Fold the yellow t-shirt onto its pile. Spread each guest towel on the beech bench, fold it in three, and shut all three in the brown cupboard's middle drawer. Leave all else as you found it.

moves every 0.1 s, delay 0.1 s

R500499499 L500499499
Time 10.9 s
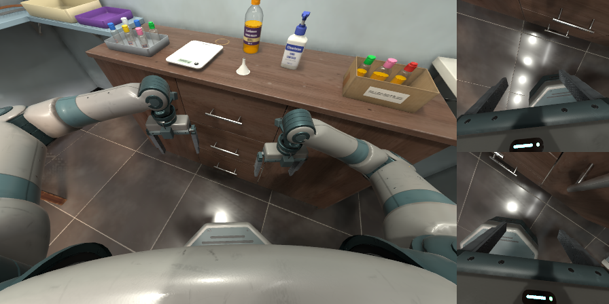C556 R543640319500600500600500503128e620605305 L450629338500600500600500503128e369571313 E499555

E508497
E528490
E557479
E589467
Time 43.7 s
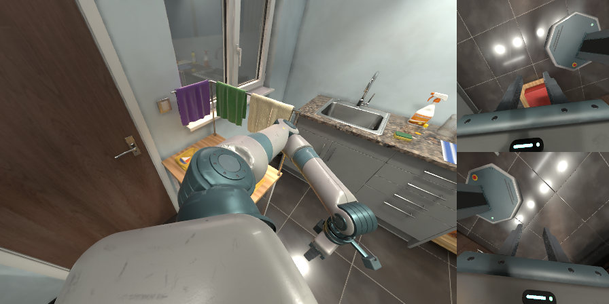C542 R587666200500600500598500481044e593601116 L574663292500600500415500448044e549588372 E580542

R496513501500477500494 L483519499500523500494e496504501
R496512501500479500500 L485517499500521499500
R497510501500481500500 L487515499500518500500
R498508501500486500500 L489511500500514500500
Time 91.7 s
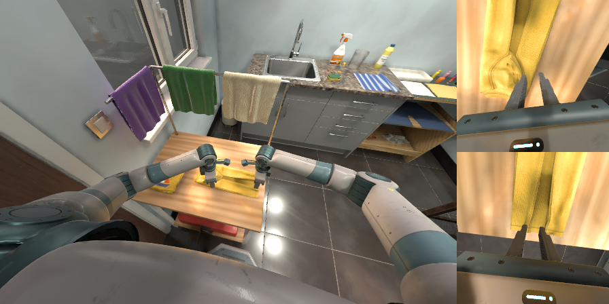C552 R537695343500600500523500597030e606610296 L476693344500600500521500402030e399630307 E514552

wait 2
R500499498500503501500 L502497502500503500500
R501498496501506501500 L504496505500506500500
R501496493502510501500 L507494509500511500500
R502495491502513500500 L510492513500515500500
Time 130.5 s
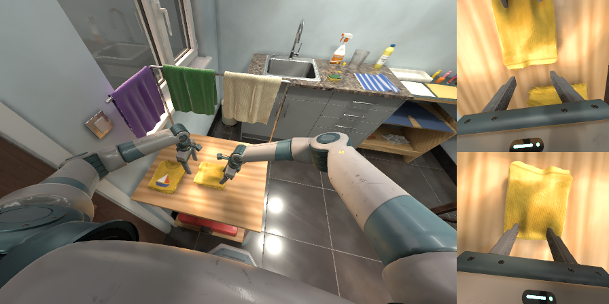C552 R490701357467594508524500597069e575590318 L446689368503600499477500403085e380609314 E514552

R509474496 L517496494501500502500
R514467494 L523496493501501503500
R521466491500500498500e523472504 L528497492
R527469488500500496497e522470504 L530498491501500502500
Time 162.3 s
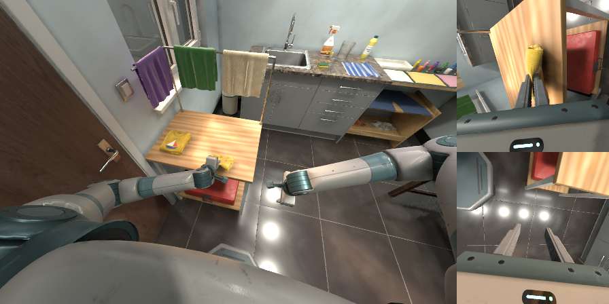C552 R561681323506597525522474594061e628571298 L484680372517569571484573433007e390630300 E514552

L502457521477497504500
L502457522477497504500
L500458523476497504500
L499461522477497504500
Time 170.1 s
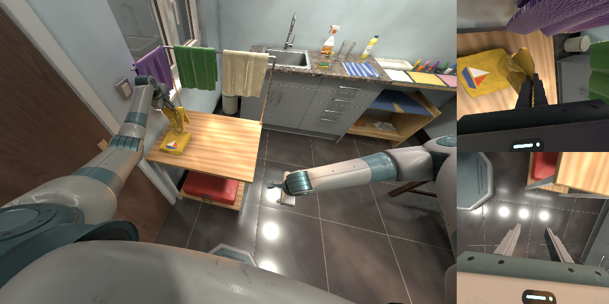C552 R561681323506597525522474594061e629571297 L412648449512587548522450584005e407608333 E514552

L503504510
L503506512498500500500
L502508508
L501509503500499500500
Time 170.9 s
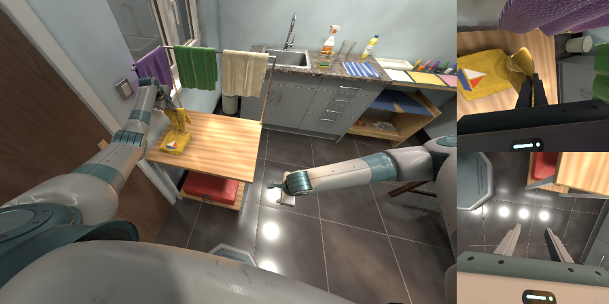C552 R561681323506597525522474594061e628571297 L413654451512587548521450584005e408608333 E514552

L496512480506500498500
L497511481506500498500
L497510481507500498500
L496509481507500498500
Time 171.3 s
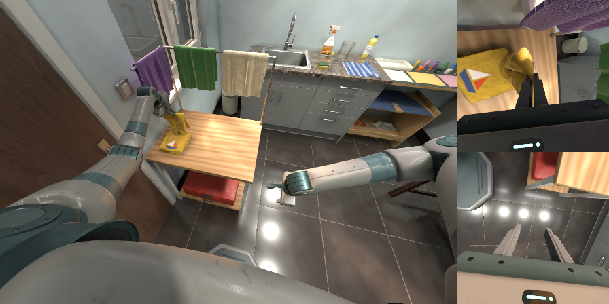C552 R561681323506597525522474594061e629571297 L411658447513584553520446582005e404615326 E514552

L496509481507500498500
L496509481507500498500
L496510481507500498500
L496510481507500498500
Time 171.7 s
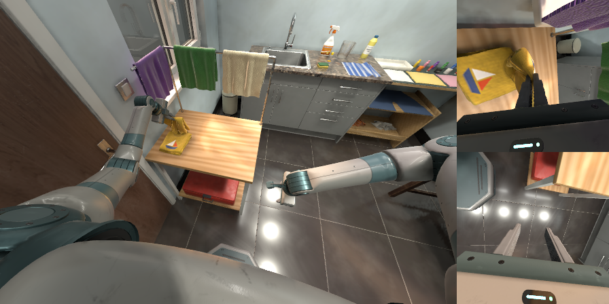C552 R561681323506597525522474594061e629571297 L410661441514580559519439577005e400623317 E514552

L496510482508500498500
L497510482508500498500
L497511483508500498500
L497512483508500498500
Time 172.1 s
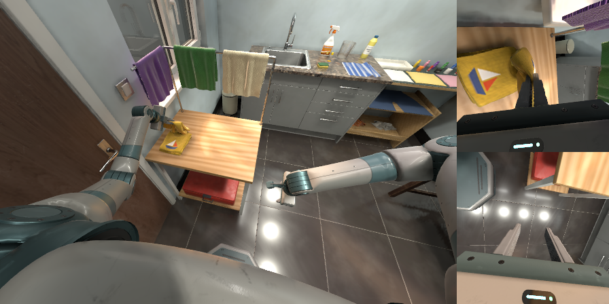C552 R561681323506597525522474594061e629571297 L409665435516574566517432572005e397631305 E514552

L497512484509500498500
L497512484509500498500
L497512484509500498500
L497512484509500498500
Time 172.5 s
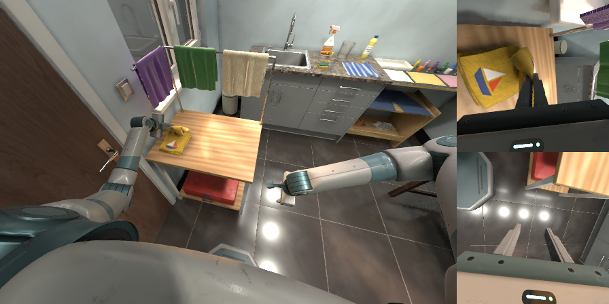C552 R561681323506597525522474594061e629571297 L408669431518568571516427566005e396635298 E514552

L497512486508500498500
L498511488507500498500
L498508490505500499500
L499505493504500499500
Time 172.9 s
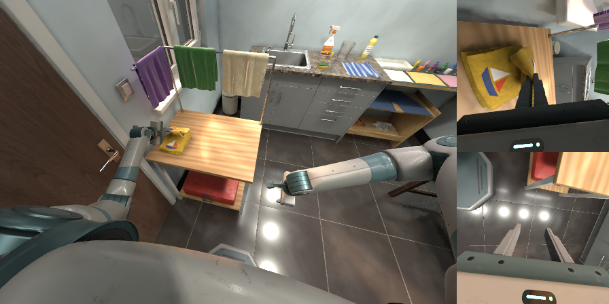C552 R561681323506597525522474594061e629571298 L407673427519562576514421560005e396639290 E514552

hold
L500500497
hold
hold
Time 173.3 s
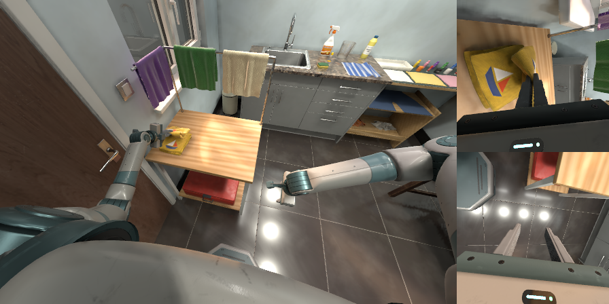C552 R561681323506597525522474594061e629571298 L406675425520559578514419557005e396641287 E514552

hold
L500500497501500500500
L500502496502500500500
L499505493503500499500
L499508491504500499500
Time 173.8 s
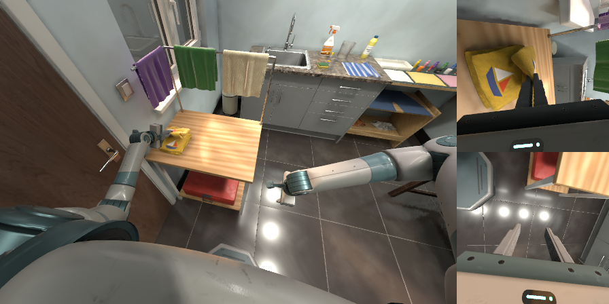C552 R561681323506597525522474594061e629571298 L406675425520558579514419557005e395641286 E514552

L498510489505500499500
L498511488506500499500
L497511487506500499500
L497511487507500499500
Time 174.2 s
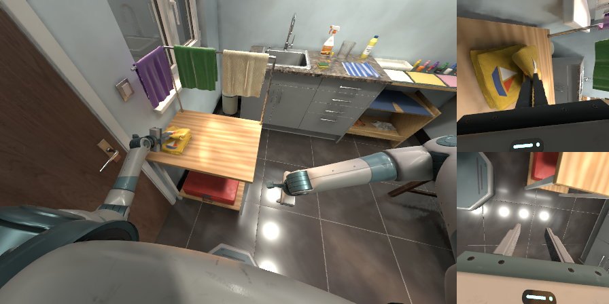C552 R561681323506597525522474594061e629571298 L405679422520555581513416553005e395642282 E514552

L497511487506500499500
L497512487506500498500
L497512487506500498500
L497512487507500498500
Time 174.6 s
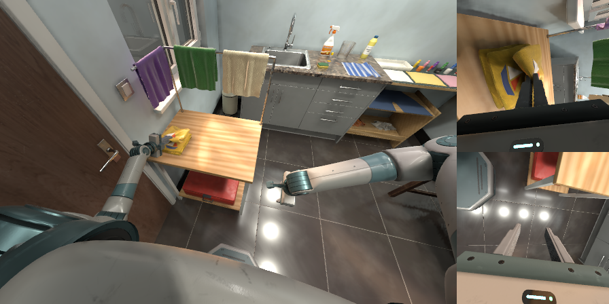C552 R561681323506597525522474594061e629571298 L404683418521548585512412547005e394644275 E514552

L497512487507500499500
L498512487507500499500
L498512487507500498500
L497511487507500498500e483493491
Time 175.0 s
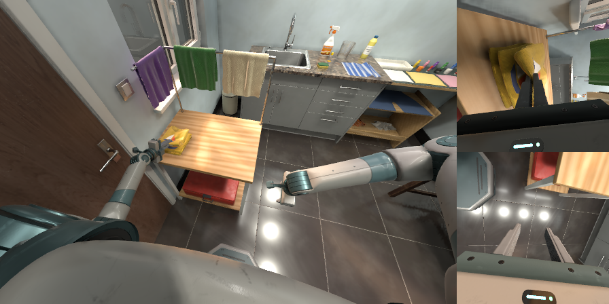C552 R561681323506597525522474594061e629571298 L404687415522543588511410541005e392644271 E514552

L497509487e484493492
L496507487504500499500
L497504488
L498502490
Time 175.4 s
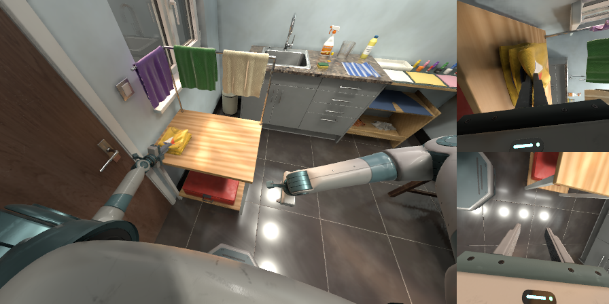C552 R561681323506597525522474594061e629571298 L403690411523537590509407536005e388642268 E514552

hold
hold
hold
hold
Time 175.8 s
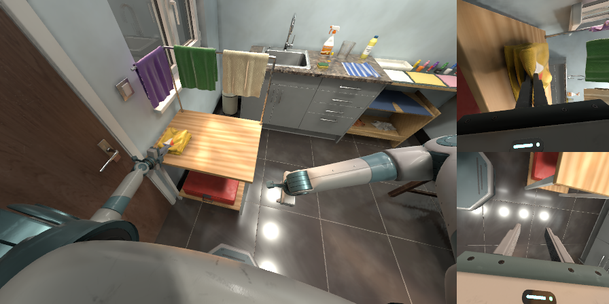C552 R561681324506597525522474594061e629571298 L402691409523536591509407535005e386642266 E514552

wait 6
L501497498502500500511
L500496497504500499520
L500496495505500499500
L499498492505500499504
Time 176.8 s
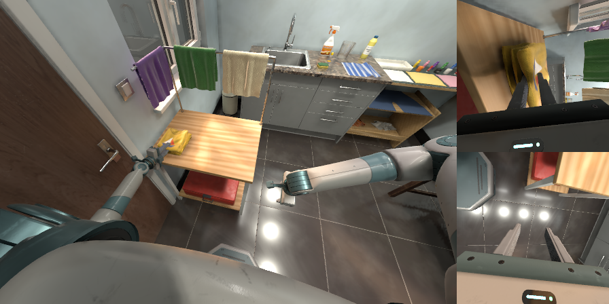C552 R561681324506597525522474594061e629571298 L402690409523533591508406532024e388643266 E514552

L497497488
L496497483503500500500
L495497480
L495496480502500500503
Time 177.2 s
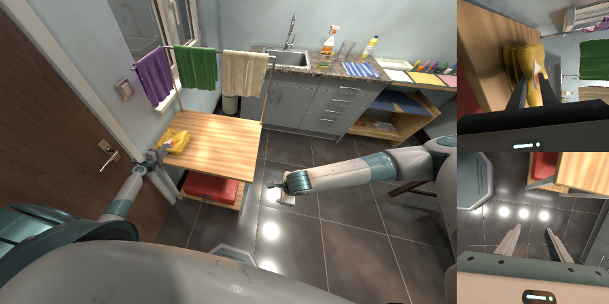C552 R561681323506597525522474594061e629571298 L401690405523530593507404529028e391646260 E514552

L494495480
L495494481500500500500e488494483
L495494480498500500500e476487484
L496493480497500501503e467480486
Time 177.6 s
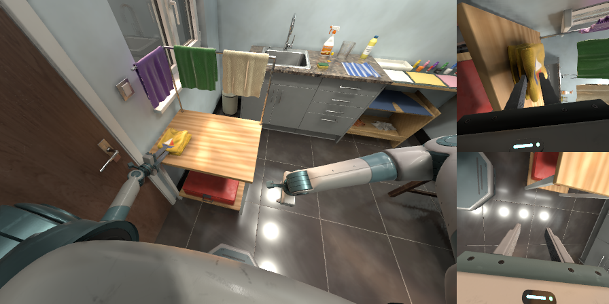C552 R561681324506597525522474594061e629571298 L400689400523529593507404528031e390645256 E514552

L497493480497500501500e465478488
L498491482497500501500e468479490
L501489485496501501500e479486491
L502488488495501501503e492495491
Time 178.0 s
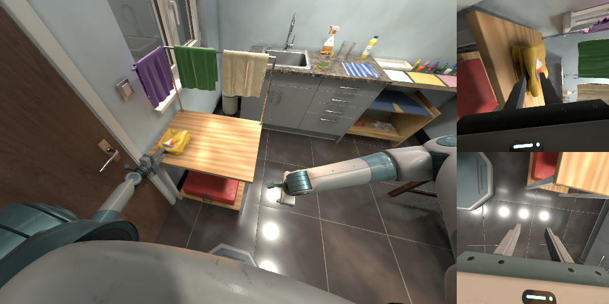C552 R561681324506597525522474594061e629571298 L398687394523533592508406532034e378638250 E514552

L503487491494500501500e507505491
L501486493493499502500e517512491
L500485493492499502500e520514494
L500484493491499503503
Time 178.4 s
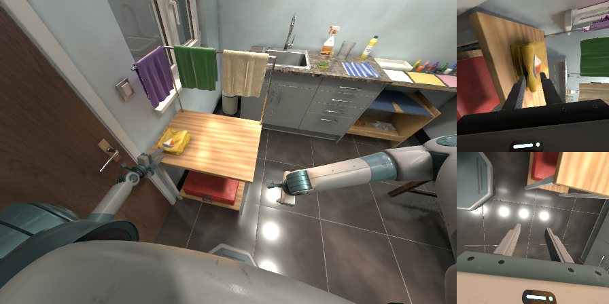C552 R561681324506597525522474594061e629571298 L399684391523538590509407537037e379639248 E514552

L501484494492500502500
L501484496493500502500
L501487497495500501500
L501489498496499501500
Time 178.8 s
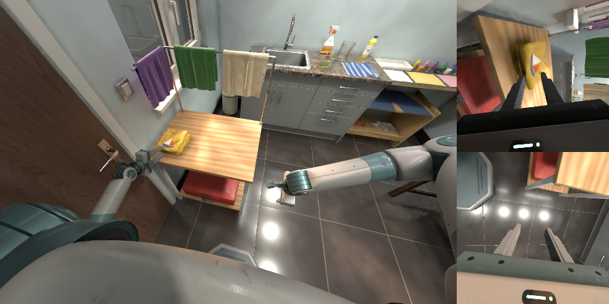C552 R561681324506597525522474594061e629571298 L399679390522547585512412546040e384642247 E514552

hold
hold
hold
hold
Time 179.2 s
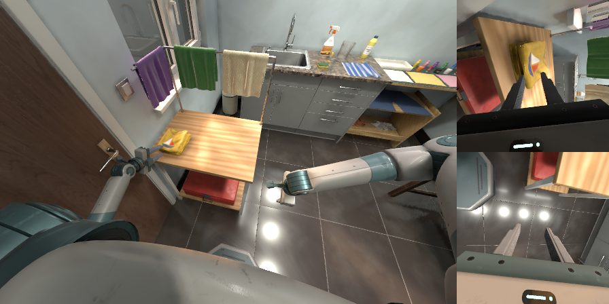C552 R561681324506597525522474594061e629571298 L399677389521550584512413548040e385643247 E514552

hold
L503498504501501500497
L506498510
L511497519502500500494
L515497526503500500487
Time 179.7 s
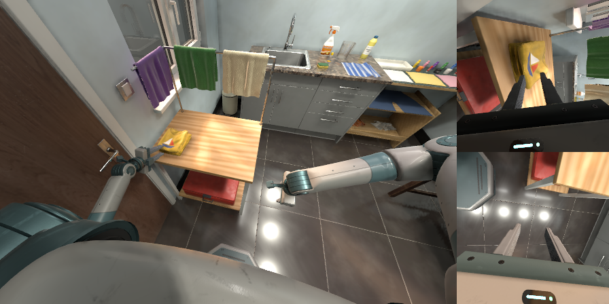C552 R561681324506597525522474594061e629571298 L400677391521549584512413548037e385643249 E514552

L518497533504500499500
L520497538504500499493
L521497540504500499500
L521496542504500499493
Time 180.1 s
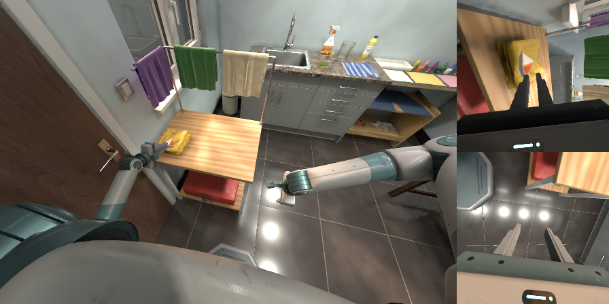C552 R561681324506597525522474594061e629571298 L406676402522546586511411544017e391646260 E514552

L520497542504500499500
L520497542504500499500
L520498542504500499500
L519500542504500499497
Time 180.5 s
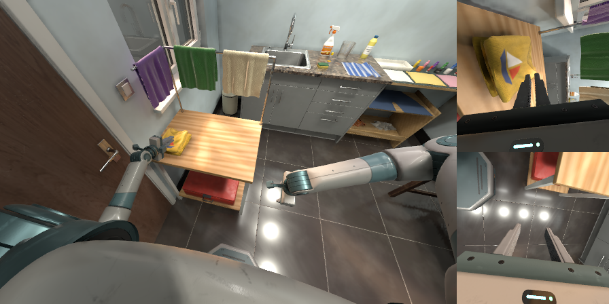C552 R561681324506597525522474594061e629571298 L411676414522542588510409541010e395646269 E514552

L519502542505500499500
L517504541504500499495
L516506537504500499500
L514506533
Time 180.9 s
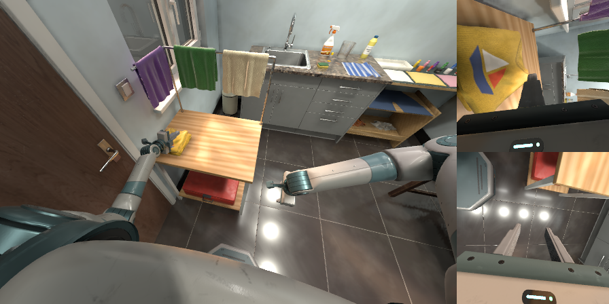C552 R561681323506597525522474594061e629571298 L418677429523537590509407536000e401644285 E514552

L511505525503500500500
L507503518
L504502510
hold
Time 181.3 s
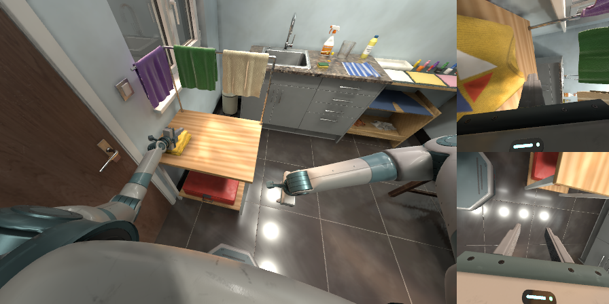C552 R561681323506597525522474594061e629571297 L421679437523534591509406533000e403642292 E514552

hold
hold
hold
L501499499
L500500499
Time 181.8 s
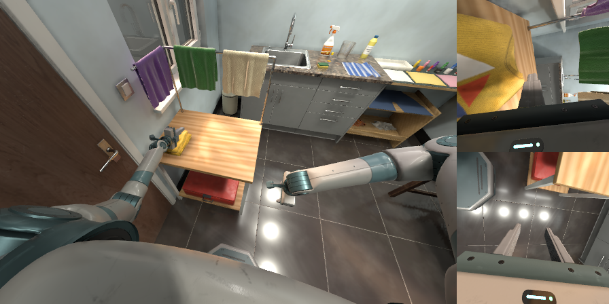C552 R561681323506597525522474594061e629571298 L421679438523534591509406533000e403641293 E514552

L500502499
L500504499
L500505499
L500506499
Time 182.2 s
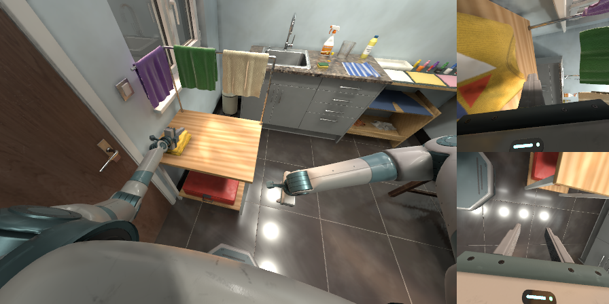C552 R561681323506597525522474594061e629571298 L421680439523534591509406533000e402641293 E514552

L501506499
L501506499
L501506499
L500507498
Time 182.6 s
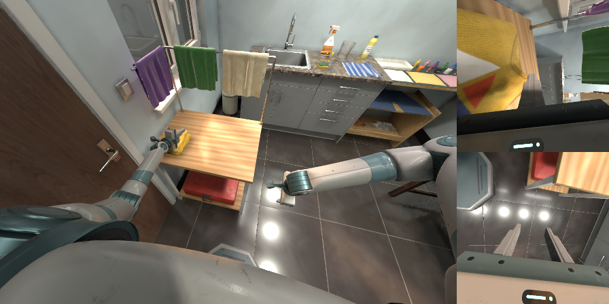C552 R561681323506597525522474594061e629571298 L421683439523534591509406533000e402640294 E514552

L500506498
L500506498500500499500
L500506499e495494507
L500506499e495494507
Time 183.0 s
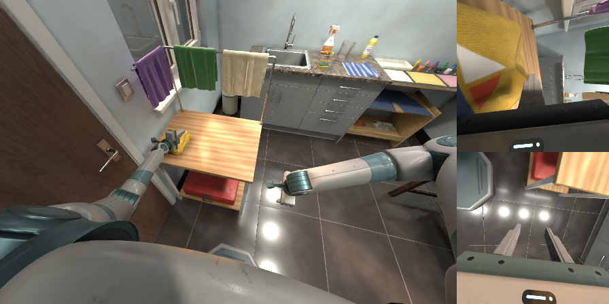C552 R561681323506597525522474594061e629571298 L421685439523534591509406533000e401639295 E514552

L501506499e496494507
L500506499500499500500e497494507
L500505499
L500503498
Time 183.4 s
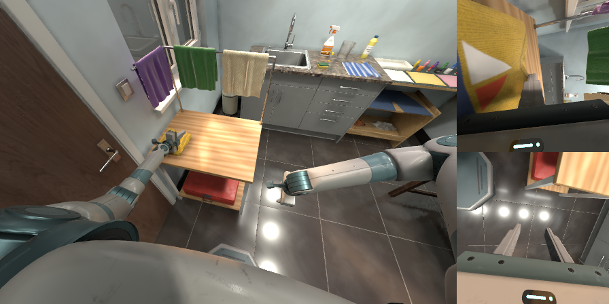C552 R561681323506597525522474594061e629571298 L421688439523534591508406533000e399637297 E514552

hold
L501500498
hold
hold
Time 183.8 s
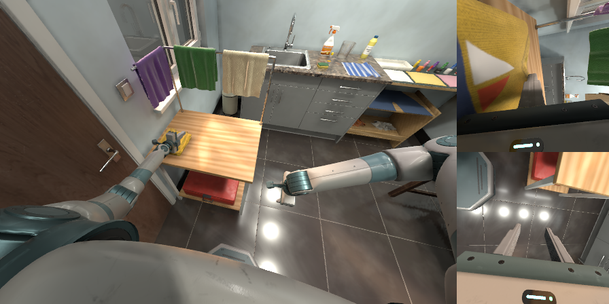C552 R561681323506597525522474594061e629571298 L421689439523534591508406534000e399637297 E514552

hold
hold
L503491497501501500510
L503484496501501500509
L504476494
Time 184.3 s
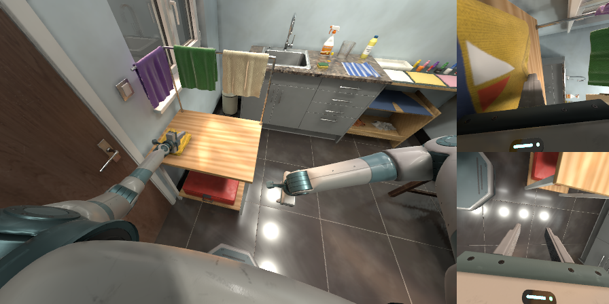C552 R561681323506597525522474594061e628571298 L421689439523535591508406534010e399637297 E514552

L503471491501500500506
L502469489
L503472486501500501506
L505477482
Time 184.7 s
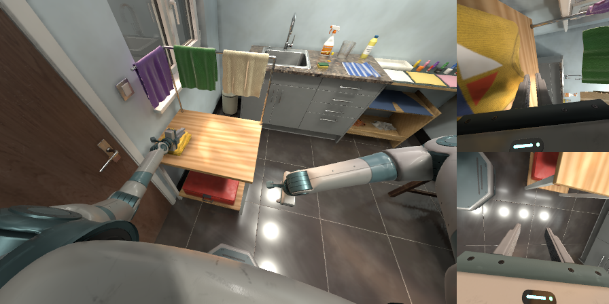C552 R561681323506597525522474594061e629571297 L422682437524534591508406533014e402641292 E514552

L509481479501500500507
L512483474
L515485470501499500507
L518487466
